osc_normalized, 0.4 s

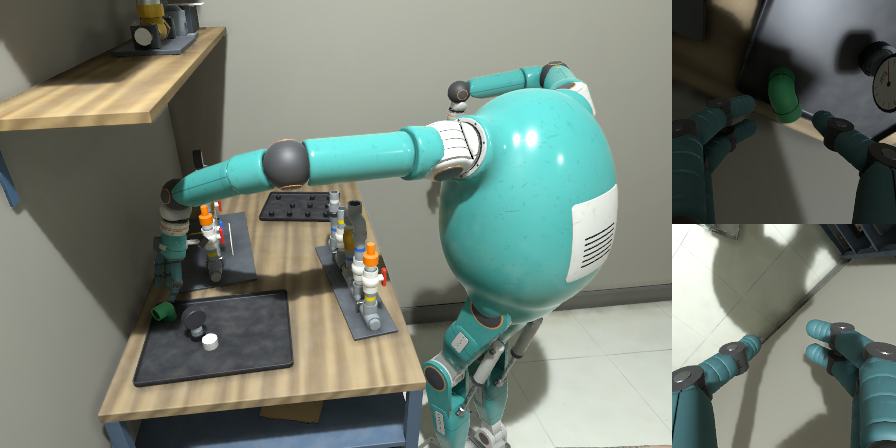R 405 -250 144, 1 0 -100, 95 31 1, 37, tips 0 -28 145, 12 26 146, -12 26 147. L 360 765 92, 1 29 -96, -100 3 0, 48, tips 0 33 146, 12 -32 146, -12 -32 147. Base. Camera -591 939 745, 72 -50 -49, -58 -81 -3

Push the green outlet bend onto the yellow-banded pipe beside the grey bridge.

[0.000, 0.000, 0.000, 0.000, 0.000, 0.000, 0.40, 0.000, 0.000, 0.000, 0.000, 0.000, 0.000, 0.000, 0.000, 0.000, 0.004, 0.032, -0.008, 0.000, -0.011, 0.065, 0.24, 0.000, 0.000, 0.000, 0.000, 0.000, 0.000, 0.000, 0.000, 0.000, 0.000, 0.000, 0.000]
